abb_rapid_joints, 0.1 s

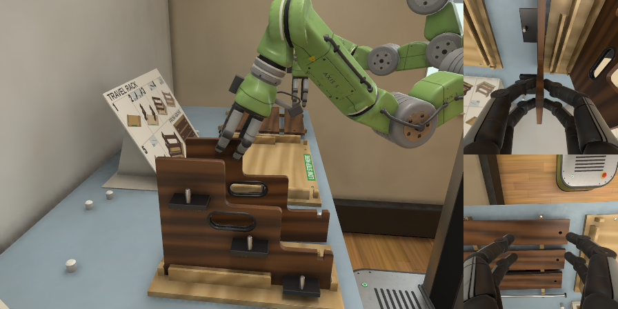R joints 30 -25 90 46 124 143 4, 423 -396 133, 0 0 -100, 0 100 0, 82, tips 18 -49 147, 18 49 147, -18 49 147, -18 -49 147. L joints 19 13 36 84 133 140 25, 599 350 210, 42 3 -91, -8 100 -1, 3, tips 18 8 145, 18 -11 146, -18 -11 146, -18 8 146. Torso joints 675. Base. Camera 515 979 458, 11 -92 -38, -99 -12 0
T_ROB_R: MoveAbsJ [30.4,-25.2,90.1,45.9,123.8,143.3,3.5], vmax, fine, tool0;
T_ROB_R: g_MoveTo 81.9;
T_ROB_R: Set_thumb [18.4,-49.3,146.8];
T_ROB_R: Set_index [18.4,48.6,146.9];
T_ROB_R: Set_middle [-18.4,48.6,146.9];
T_ROB_R: Set_ring [-18.4,-48.9,147.0];
T_ROB_L: MoveAbsJ [19.5,13.0,36.3,84.2,132.8,140.2,24.7], vmax, fine, tool0;
T_ROB_L: g_MoveTo 3.5;
T_ROB_L: Set_thumb [18.2,8.2,145.4];
T_ROB_L: Set_index [18.4,-11.3,145.9];
T_ROB_L: Set_middle [-18.4,-11.1,145.6];
T_ROB_L: Set_ring [-18.4,8.5,145.5];
Set_torso [675.3];
Set_base [0.0,0.0,0.0];

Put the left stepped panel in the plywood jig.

T_ROB_R: g_MoveTo 82.2;
T_ROB_R: Set_thumb [18.4,-48.8,147.2];
T_ROB_R: Set_index [18.4,48.5,146.9];
T_ROB_R: Set_middle [-18.4,48.5,146.9];
T_ROB_R: Set_ring [-18.4,-49.5,146.9];
T_ROB_L: MoveAbsJ [19.4,12.9,36.5,84.3,132.6,140.4,24.7], vmax, fine, tool0;
T_ROB_L: g_MoveTo 0.0;
T_ROB_L: Set_thumb [18.2,-20.8,126.4];
T_ROB_L: Set_index [18.4,31.1,115.2];
T_ROB_L: Set_middle [-18.4,29.7,115.9];
T_ROB_L: Set_ring [-18.4,-31.5,115.5];
Set_base [0.0,0.1,0.0];
